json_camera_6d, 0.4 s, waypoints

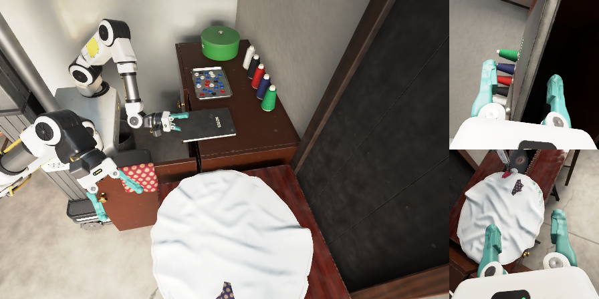R -222 111 518, 57 81 17, -67 57 -47, 72. L -153 -106 962, 100 7 2, -6 61 79, 72. Camera 1514, 7 -61 -79
{"right": {"position": [-0.222, 0.111, 0.518], "rotation": [0.479, -0.154, -0.864, -0.671, 0.570, -0.473], "gripper": 0.072}, "left": {"position": [-0.153, -0.106, 0.962], "rotation": [-0.042, 0.792, -0.609, -0.063, 0.606, 0.793], "gripper": 0.072}}

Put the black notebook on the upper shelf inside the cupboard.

{"right": {"position": [-0.221, 0.111, 0.518], "rotation": [0.479, -0.154, -0.864, -0.672, 0.570, -0.473], "gripper": 0.072}, "left": {"position": [-0.153, -0.106, 0.962], "rotation": [-0.045, 0.788, -0.614, -0.065, 0.611, 0.789], "gripper": 0.035}}
